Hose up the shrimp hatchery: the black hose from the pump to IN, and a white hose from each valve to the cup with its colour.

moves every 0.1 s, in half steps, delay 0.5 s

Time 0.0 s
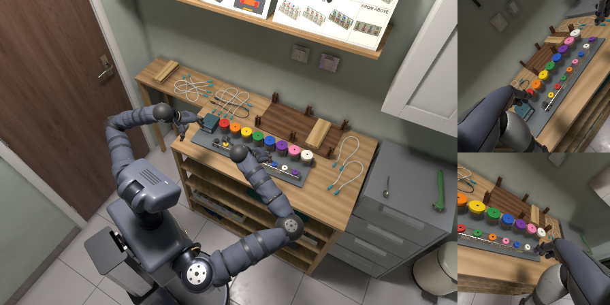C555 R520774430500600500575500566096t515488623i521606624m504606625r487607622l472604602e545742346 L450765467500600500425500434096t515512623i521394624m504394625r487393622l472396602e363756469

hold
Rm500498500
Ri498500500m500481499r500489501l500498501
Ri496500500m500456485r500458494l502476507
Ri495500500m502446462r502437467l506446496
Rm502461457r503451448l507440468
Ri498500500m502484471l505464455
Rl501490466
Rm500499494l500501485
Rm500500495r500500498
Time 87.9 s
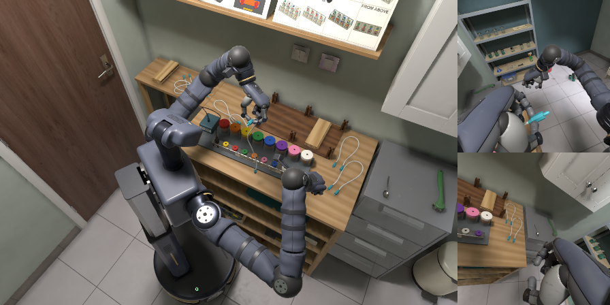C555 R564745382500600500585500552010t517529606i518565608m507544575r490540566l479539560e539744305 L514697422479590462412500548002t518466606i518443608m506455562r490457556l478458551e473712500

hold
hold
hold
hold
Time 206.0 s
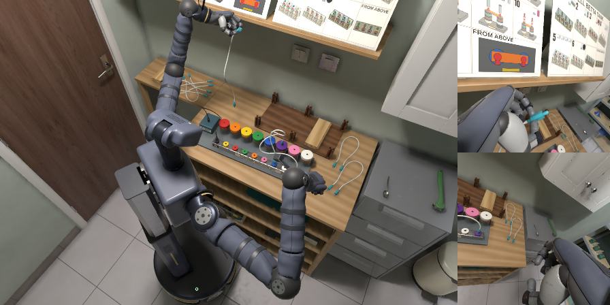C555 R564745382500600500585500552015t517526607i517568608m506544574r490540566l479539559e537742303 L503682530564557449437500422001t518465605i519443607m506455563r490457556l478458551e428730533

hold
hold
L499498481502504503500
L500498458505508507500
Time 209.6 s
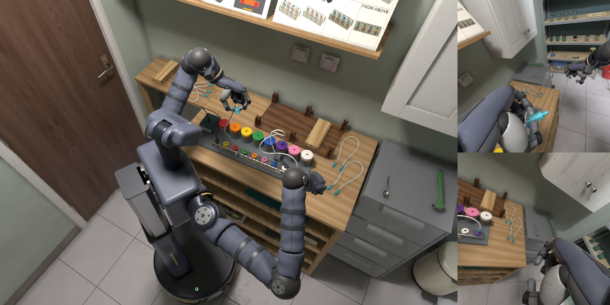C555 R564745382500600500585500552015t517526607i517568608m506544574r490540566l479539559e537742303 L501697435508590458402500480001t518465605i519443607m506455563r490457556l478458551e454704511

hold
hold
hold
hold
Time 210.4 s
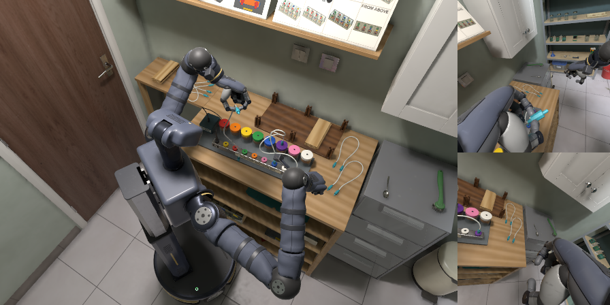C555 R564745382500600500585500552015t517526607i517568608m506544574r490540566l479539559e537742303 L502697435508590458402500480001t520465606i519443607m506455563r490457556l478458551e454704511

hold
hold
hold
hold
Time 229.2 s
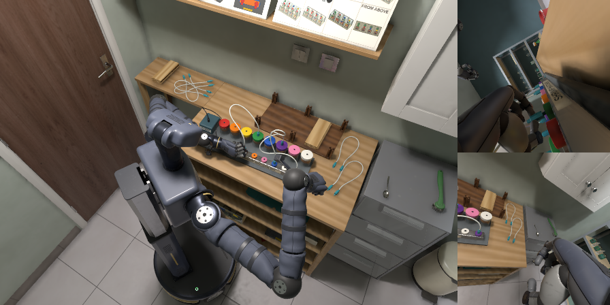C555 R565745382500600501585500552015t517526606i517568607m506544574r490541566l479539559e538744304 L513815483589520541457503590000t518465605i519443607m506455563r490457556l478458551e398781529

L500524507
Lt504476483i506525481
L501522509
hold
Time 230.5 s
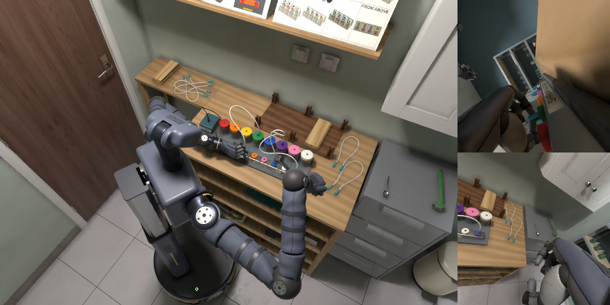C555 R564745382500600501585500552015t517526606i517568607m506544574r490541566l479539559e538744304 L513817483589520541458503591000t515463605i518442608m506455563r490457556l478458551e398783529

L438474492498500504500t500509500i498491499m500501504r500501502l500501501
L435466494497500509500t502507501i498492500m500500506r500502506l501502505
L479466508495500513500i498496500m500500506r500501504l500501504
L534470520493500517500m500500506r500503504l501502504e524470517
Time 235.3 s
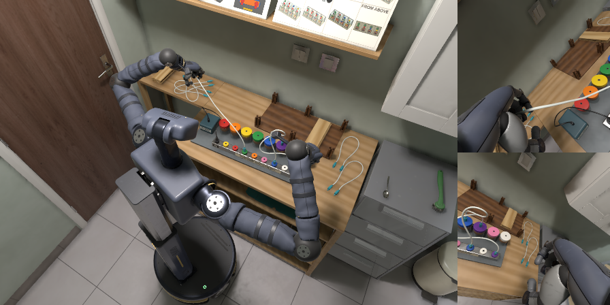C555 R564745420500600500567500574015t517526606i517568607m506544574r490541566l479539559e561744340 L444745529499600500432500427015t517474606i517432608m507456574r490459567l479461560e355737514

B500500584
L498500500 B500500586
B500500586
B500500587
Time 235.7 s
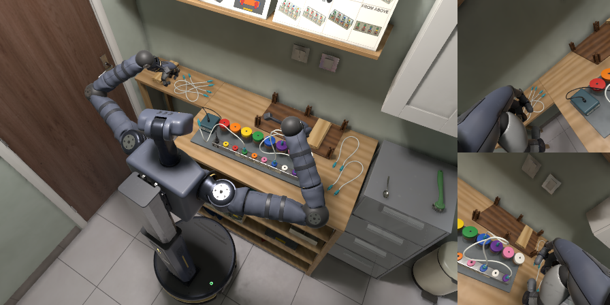C555 R555745448499600500550500587015t517526606i517568607m506544574r490541566l479539559e571744371 L415745528499600500450500413015t517474606i517432608m507456574r490459566l479461560e331737494

L500500498 B500500586
B500500586
B500500584
B500500581
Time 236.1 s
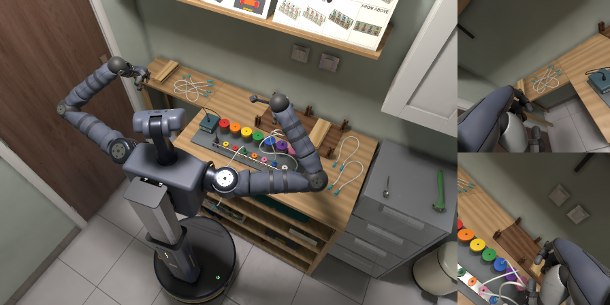C555 R539745477499600500526500596015t517526606i517568607m506544574r490541566l479539559e573744407 L383745520499600500473500404015t517474606i517432608m507456574r490459566l479461560e310737465

B500500578
B500500575
B500500572
B500500567
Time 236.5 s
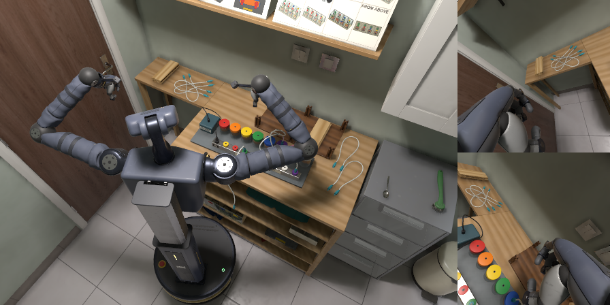C555 R515745502499600500501500600015t517526606i517568607m506544574r490541566l479539559e566744442 L353745503499600500498500400015t517474606i517432608m507456574r490459566l479461560e296737432

B500500562
B500500557
L501500501 B500500552
R501500499 B500500546
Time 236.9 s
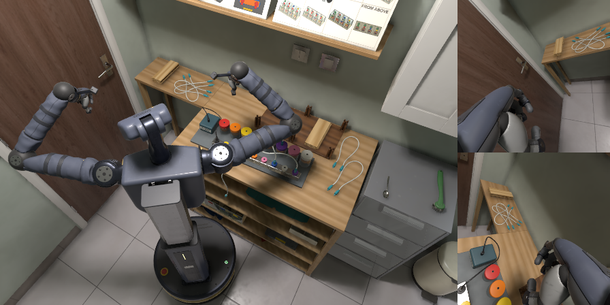C555 R489745518500600500478500598015t517526606i517568607m506544574r490541566l479539559e552744471 L331745483499600500521500402015t517474606i517432608m507456574r490459566l479461560e292737401

B500500539
R503498500 B500500533
B500500526
R503500500 L501498502 B500500519
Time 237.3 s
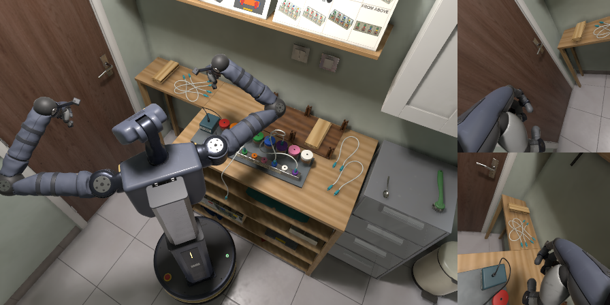C555 R464745527500600500459500591015t517526606i517568607m506544574r490541566l479539559e538744490 L316745461499600500540500408015t517474606i517432608m507456574r490459566l479461560e293737377

B500500512
L502500503
R502500499 B496500501
B488500500
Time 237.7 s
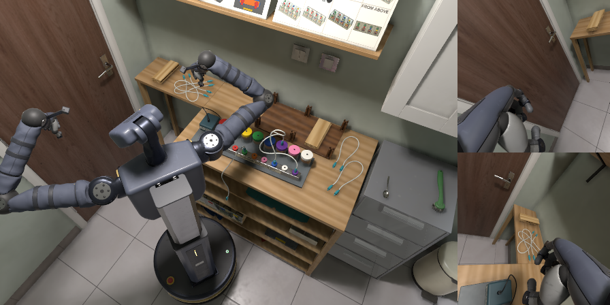C555 R452745529500600500451500587015t517526606i517568607m506544574r490541566l479539559e528744501 L311745450499600500549500413015t517474606i517432608m507456574r490459566l479461560e296737363

L502498496 B479500500
B470500500
B462500500
B454500500
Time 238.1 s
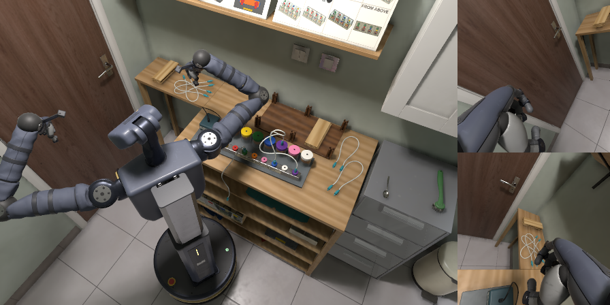C555 R448745530500600500448500586015t517526606i517568607m506544574r490541566l479539559e526744502 L309745446499600500551500414015t517474606i517432608m507456574r490459566l479461560e297737360

B448500500
B442500500
B437500500
B433500501
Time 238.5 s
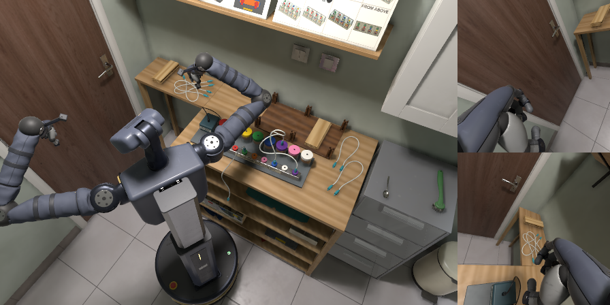C555 R454745519500600500448500586015t517526606i517568607m506544574r490541566l479539559e532744492 L315745436500600500551500414015t517474606i517432608m507456574r490459566l479461560e303737350

B430500501
B429500501
B429500500
B430500500
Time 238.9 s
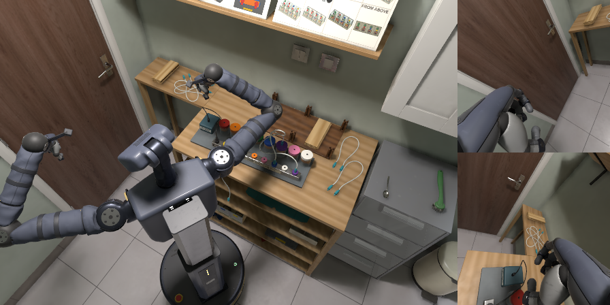C555 R466745499500600500448500586015t517526606i517568607m506544574r490541566l479539559e544744471 L328745415499600500551500414015t517474606i517432608m507456574r490459566l479461560e316737329

B432500500
B435500500
B439500500
B445500501
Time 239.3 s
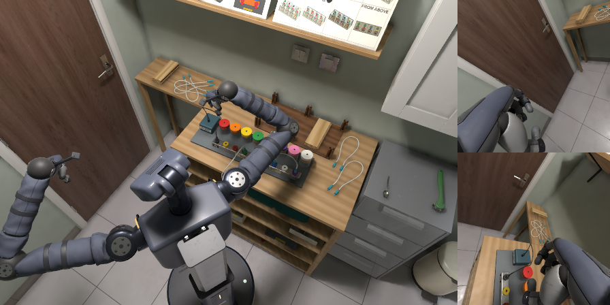C555 R482745472500600500448500586015t517526606i517568607m506544574r490541566l479539559e560744445 L343745389499600500551500414015t517474606i517432608m507456574r490459566l479461560e331737303

B452500501
B460500500
B467500500
B476500500
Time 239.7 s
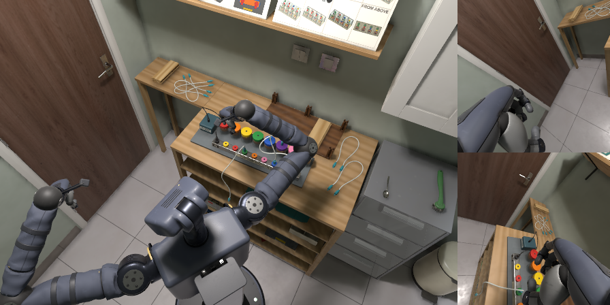C555 R496745448499600500448500586015t517526606i517568607m506544574r490541566l479539559e574744421 L358745365499600500551500414015t517474606i517432608m507456574r490459566l479461560e345737279

B485500500
hold
hold
hold
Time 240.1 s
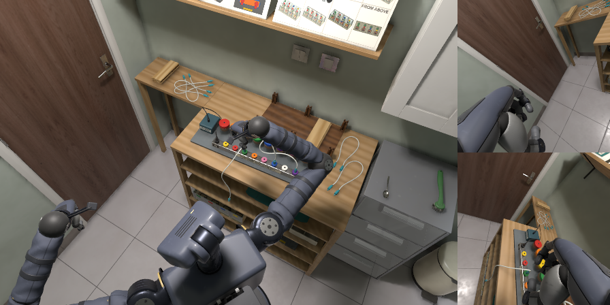C555 R505745433499600500448500586015t517526606i517568607m506544574r490541566l479539559e583744406 L367745349499600500552500414015t517474606i517432608m507456574r490459566l479461560e355737263

B500500500 E494499
E474498
E445496
E413493
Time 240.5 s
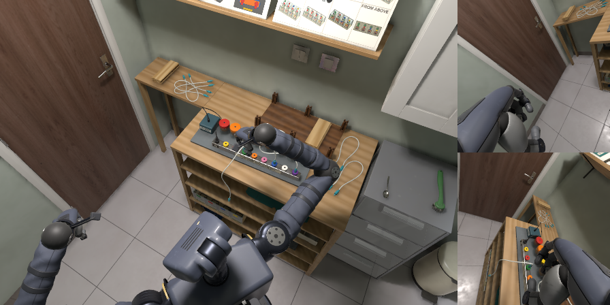C555 R507745429499600500448500585015t517526606i517568607m506544574r490541566l479539559e585744403 L369745345499600500552500414015t517474606i517432608m507456574r490459566l479461560e357737260

E383490
E360488
E346487
E342487
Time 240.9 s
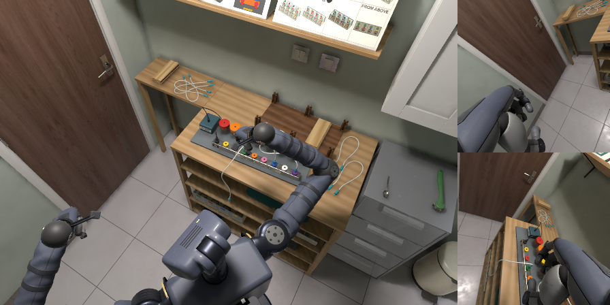C555 R507745430500600500448500585015t517526606i517568607m506544574r490541566l479539559e585744403 L369745346499600500552500414015t517474606i517432608m507456574r490459566l479461560e357737260

E349488
E365489
E389491
E421494
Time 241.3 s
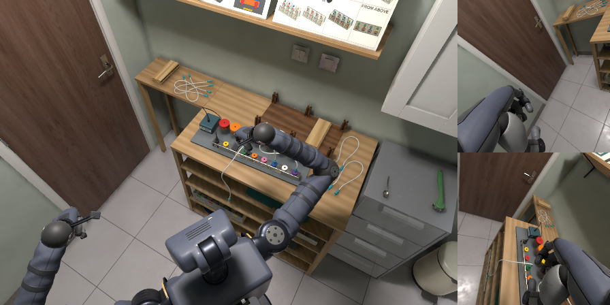C555 R507745430500600500448500585015t517526606i517568607m506544574r490541566l479539559e585744403 L368745346499600500552500414015t517474606i517432608m507456574r490459566l479461560e357737260

hold
hold
hold
hold
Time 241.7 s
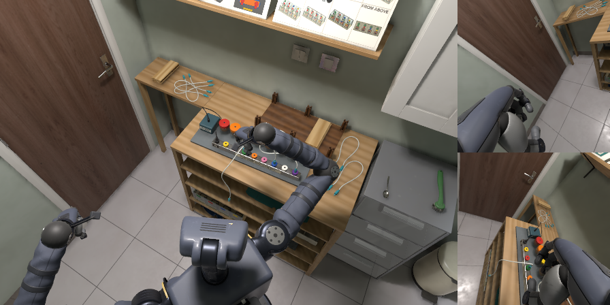C555 R507745430500600500448500585015t517526606i517568607m506544574r490541566l479539559e585744403 L369745346499600500552500414015t517474606i517432608m507456574r490459566l479461560e357737260

hold
hold
hold
R516510501
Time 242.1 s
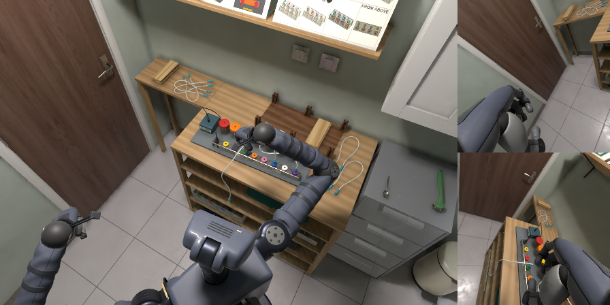C555 R507745430500600500448500585015t517526606i517568607m506544574r490541566l479539559e585744403 L369745346499600500552500414015t517474606i517432608m507456574r490459566l479461560e357737260

R535522504498498501500t501505499i501495499m500500499r500500499
R554532503497496504500t501503500i500497500m500500501r500499500
R569540505497496504500t501506498i501494498m500500499r500500499
R583552508495494504500t500500501i500500501m500500501r500500501
R593560510495494503500t500502499i501496499m500500499r500500499
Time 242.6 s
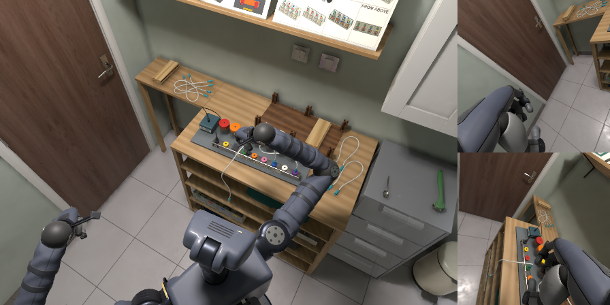C555 R508746430500600500448500585015t517526606i517568607m506544574r490541566l479539559e586745402 L368745346499600500552500414015t517474606i517432608m507456574r490459566l479461560e357737260

R599562509495494503500t500498501i500502501m500500501r500500501
R601564508495494503500i499502501e549512396
R602564510495494504500e536512406
R602564510495494504500e527510415
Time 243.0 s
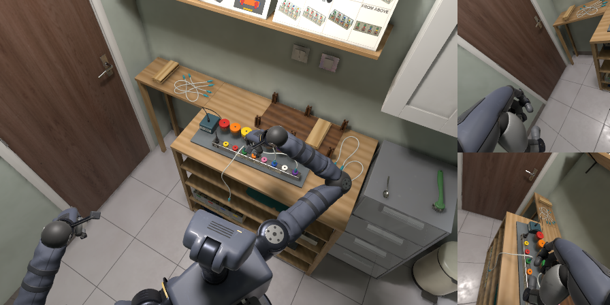C555 R522755431497600497445501584007t518531605i518563607m506543573r490540565l479539559e599749387 L369745346499600500552500414015t517474606i517432608m507456574r490459566l479461560e357737260

R602564510495496503500e520508429
R601564508495496503500e511512444 Le499502503
R599564509496494502500
R600564511496494502500
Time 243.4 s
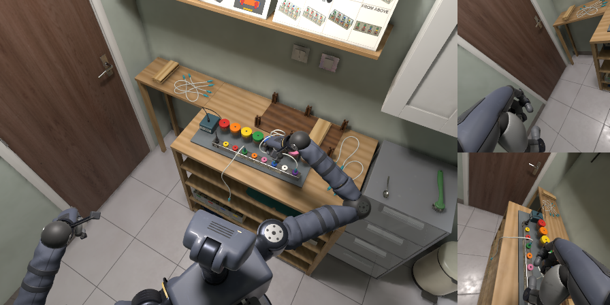C555 R546770433495600492441503581010t518529606i517565608m506543574r490540566l479539559e610752365 L369745346499600500552500414015t517474606i517432608m507456574r490459566l479461560e357737260

R602566510495494503500
R602564510495494503500
R602564510496494502500
R600564511496494500500e498512514
